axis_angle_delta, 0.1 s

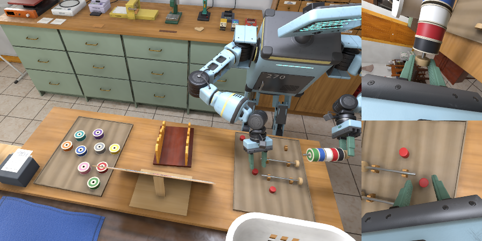R 596 -137 69, 47 18 -86, 34 -94 -1, 44. L 581 168 205, 92 -3 -39, -39 -9 -91, 30. Base. Camera 1210 -368 955, -67 -12 -73, -17 98 0

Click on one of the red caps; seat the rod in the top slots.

right position: 0.1 0.0 -1.5
left position: 0.0 0.0 0.0; rotation: -0.92 -0.38 0.04 0.2; gripper: 0.0
base: 0.0 0.0 0.0
